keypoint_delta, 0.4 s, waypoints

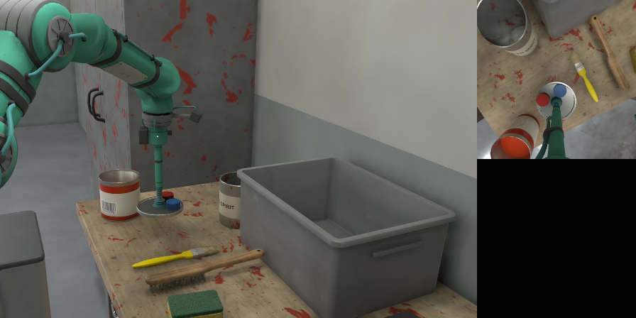R -178 486 1079, 0 100 0, 12 0 -99, 0. Camera 1468, 1 31 95, 100 -3 0

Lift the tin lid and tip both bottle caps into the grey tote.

R503491499500501501500501501
